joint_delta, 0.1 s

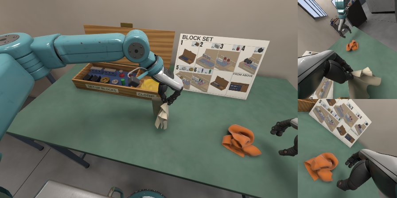R joints 85 96 -85 140 -128 65 -116, 388 -371 114, 0 0 -100, 98 -17 0, 56, tips 15 11 124, 21 82 126, 4 82 125. L joints 100 31 -89 106 98 -55 -8, 444 6 164, 0 -1 -100, -15 99 -1, 0, tips 14 -36 125, 21 -50 125, 2 -48 124. Torso joints 298. Base. Head 12 48. Camera 149 17 491, 66 14 -74, 21 -98 0

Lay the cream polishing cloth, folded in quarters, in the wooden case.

R499499499499499500501501t500500500i500500500m500500500 L521519476525458518590500t506462480i497523487m503510495
